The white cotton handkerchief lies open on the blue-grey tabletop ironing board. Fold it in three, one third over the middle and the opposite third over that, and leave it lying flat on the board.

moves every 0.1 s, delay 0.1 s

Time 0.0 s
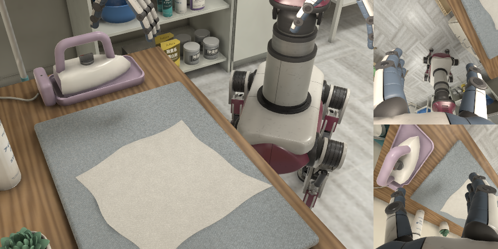C540 R461615481500600500595500470126t500425645i523574647m500574647r477574647e448546559 L571601447500600500405500530126t500576645i523426647m500426647r477426647e643524478

hold
Li500498499r500498499
Li500490495r500490495
Li500486493r500486493
Li500481489r500481489
Li500485491r500485491
Li500488492r500488492
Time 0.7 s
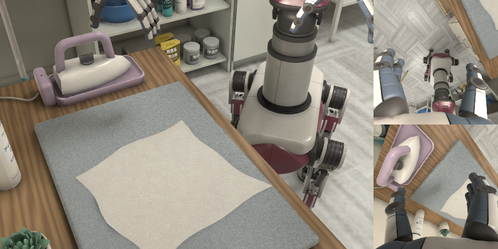C540 R461615481500600500595500470126t500425645i523574647m500574647r477574647e448546559 L571601447500600500405500530126t500576645i523412640m500426647r477412640e643524478

Li500491493r500491493
hold
hold
Ri500503499r500503499
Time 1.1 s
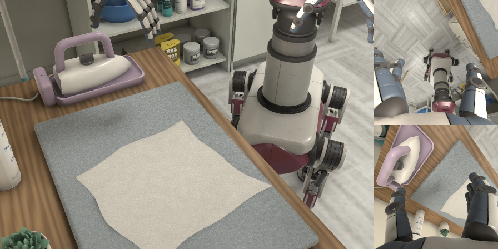C540 R461615481500600500595500470126t500425645i523574647m500574647r477574647e448546559 L571601447500600500405500530126t500576645i523399630m500426647r477399630e643524478

Ri500511495r500511495
Ri500520489r500520489
Ri500519489r500519489
Ri500516489r500516489
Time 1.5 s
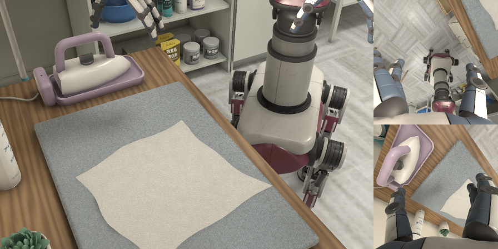C540 R461615481500600500595500470126t500425645i523588640m500574647r477588640e448546559 L571601447500600500405500530126t500576645i523398629m500426647r477398629e643524478

Ri500511491r500511491
Ri500507494r500507494
hold
Rt500501500m500499500 Lt500499500m500501500
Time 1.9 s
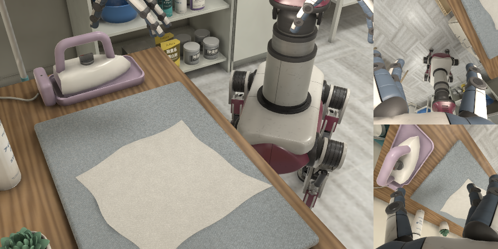C540 R461615481500600500595500470126t500424645i523601630m500574647r477601630e448546559 L571601447500600500405500530126t500576645i523398629m500426647r477398629e643524478

R502500498500498500500t500509500m500491500 L497500497500504500500t500491500m500509500
R506501494500495500500t500512500m500488500 L493501492500511499500t500488500m500512500
R510501488500491500500t500511499m500489499 L487501485500520498500t500489500m500511500
R514502483500487500500t500509499m500490499 L482501478499527497500t500492499m500511499
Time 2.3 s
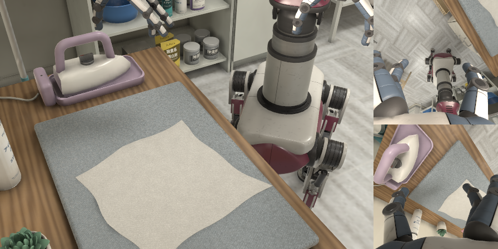C540 R462615479500600500597500474112t500434646i523602629m500563647r477602629e449545557 L570601445501600500408501540112t500566646i523398629m500436647r477398629e641525477

R517502481500484500500t500507500m500489500 L479502476499532497500t500493500m500511500e476519484
R518502481500484500500t500506500m500488500 L478502475498533497500t500494500m500511500e476520485
R518502480500484500500t500506500m500488500 L478502475498533497500t500493499m500512500e475519488
R518501480500484500500t500507500m500488500 L478502475497533497500t500493499m500512500
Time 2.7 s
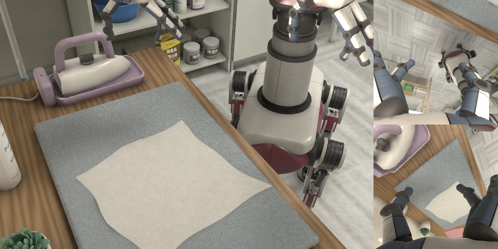C540 R469616471500600500600500496090t500442645i523602629m500550647r477602629e452544549 L561602435505600497436505576091t500558646i523398629m500450647r477398629e631533470

R517502481500484500500t500508500m500488500 L479503476497534498500t500492500m500512500
R517503481499484499500t500509500m500488500 L479504475497534498500t500492500m500512500
R518504481499484499500t500509500m500488500 L479505475497533499500t500491500m500512500
R517505481500484500500t500509500m500488500 L478506475496533499500t500491500m500512500e479520494
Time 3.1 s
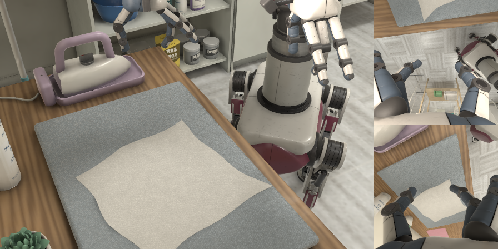C540 R477617463500600500598500520067t500450645i523602629m500535647r477602629e456544540 L552603424506599491479510597067t500550645i523398629m500464647r477398629e620540467

R517506480500484500500t500509500m500489500 L479508475496533499500t500491500m500511500e481521494
R518508480500484500500t500509500m500495500 L479512475496534500500t500491500m500505500e483522494
R517513481500485500500t500511500m500496500 L479519475496534500500t500489500m500504500
R517518481499485500500t500512500 L480527475496533501500t500488500
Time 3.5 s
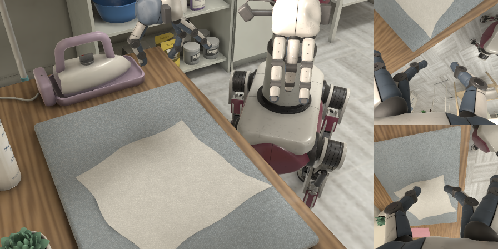C540 R484620455500600501591500542047t500460645i523602629m500524647r477602629e460545530 L543607413501599485527514595047t500540645i523398629m500475647r477398629e611549464

R516526483499486500500t500512499 L481538477496530501500t500488500m500502500
R514532485500488500500t500502499m500497499 L484548480496526501500t500499499m500503499
R511536488500490500500t500507498i500498502m500488496r500498502 L487555484497521501500t500493498i500503502m500513496r500503502
R508537490499492500500t500504500i500501500m500501500r500501500 L490557487498517501500t500495500i500499500m500501500r500499500e494538493
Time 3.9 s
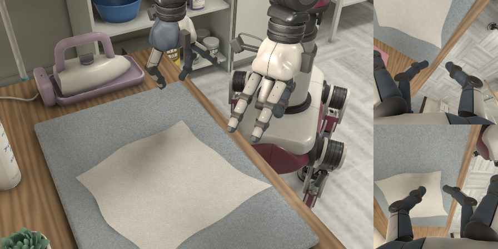C540 R491631448500600501581500559034t500470645i523602629m500521646r477602629e465551521 L536624404493598482563518576034t500530645i523398629m500478646r477398629e605561462

R506533493499494500500m500504501 L492551491498512501500t500496500i500499499m500497501r500499499
R504526495500496500500t500500501m500504501 L494540494499509501500m500495502
R503515498500498499500t500506498i500498502m500491497r500498502 L497523497499505501500t500498500m500497501
R501506500t500501500i500501499m500501500r500501499 L499510499
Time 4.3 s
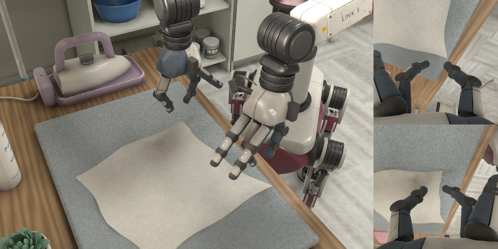C540 R493644446500600501576500565030t500473645i523602630m500521646r477602630e467557515 L533644401489598482575520564029t500526645i523398629m500479646r477398629e602575460

R500501500499500500500t500505499i500500499m500496499r500500499
Rt500500501i500502498m500506502r500502498 L500500500
Ri500503497r500503497
Ri500503498r500503498 L500499500
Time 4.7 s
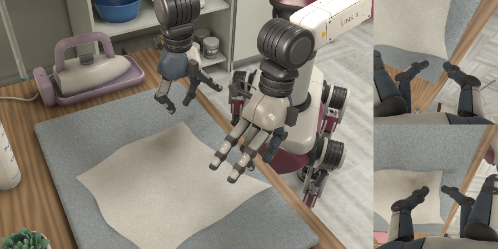C540 R493645445500600500576500565025t500477644i523600632m500519646r477600632e466558515 L533645400489598481575521563028t500524645i523398629m500478647r477398629e602576460

R500499500i500504496r500504496 L500498500
R500498500i500502498r500502498e498502500 Le503500496
Re496503500 L500499500e505500493
Re494505501 Le507500491
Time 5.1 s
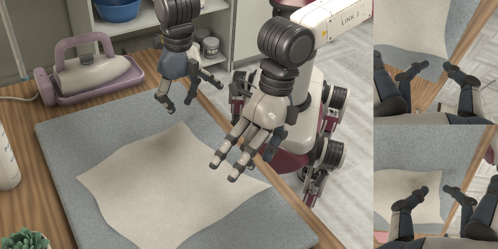C540 R493644446500600500576500565029t500476645i523603629m500522646r477603629e466558515 L533644401489598481575521563028t500524645i523398629m500478647r477398629e602576459

R500498500e494504501 L500497499e507499491
R500497501e493506501 Le508500490
Re492507500 Le509500488
Re491509499 L500499500500501500500e509501487
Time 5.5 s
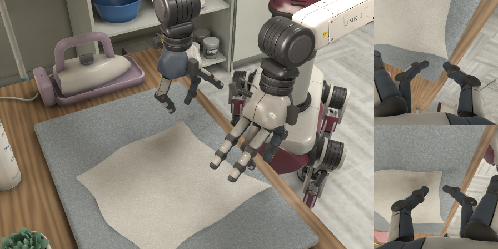C540 R493644446500600500576500565029t500476645i523603629m500522646r477603629e464561515 L533644400489598481575521563028t500524645i523398629m500478647r477398629e605576455

Re490510500 Le509502486
R500497500e490511500 Le509503486
Re490513499 Le508505486
Re490513499 Le507505487
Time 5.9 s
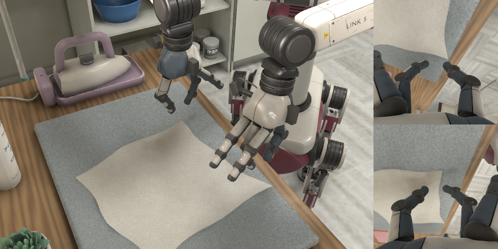C540 R493644446500600500576500565029t500476645i523603629m500522646r477603629e460565515 L533644401488597481575521563028t500524645i523398629m500478647r477398629e609577449

Re491513498 Le506505488
Re491513498 Le505506488
R500500500e491515498 L500500500e505508488
Re491516497 Le505509488
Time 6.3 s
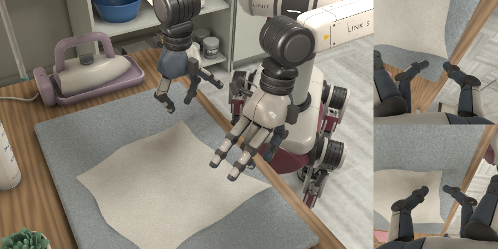C540 R493644446500600499576500565029t500476645i523603629m500522646r477603629e455570514 L533644400488597481575521563028t500524645i523398629m500478647r477398629e612579444

R500500500e492516497 Le504510488
Re492517497 L500500500e504511489
R500500500e493516497 Le503510490
R500501500e494514497 Le502510491
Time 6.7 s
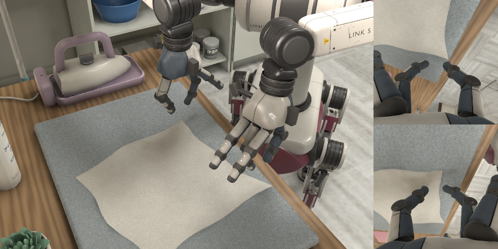C540 R493644445500600500576500565029t500476645i523603629m500522646r477603629e452577513 L533644400488597481575521563028t500524645i523398629m500478647r477398629e614584439

R500502500e496512497 L500501500e502509493
Re497508498 L500501500e501506495
R500501500 Le500504497
hold
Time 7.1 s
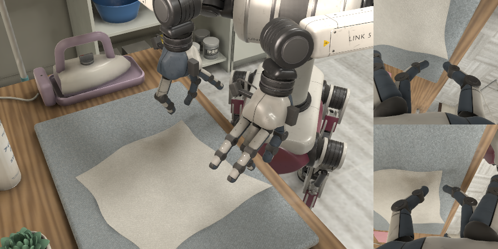C540 R493644445500600499576500565029t500476645i523603629m500522646r477603629e450582512 L533644400488597481575521562028t500524645i523398629m500478647r477398629e615587436

hold
hold
hold
hold
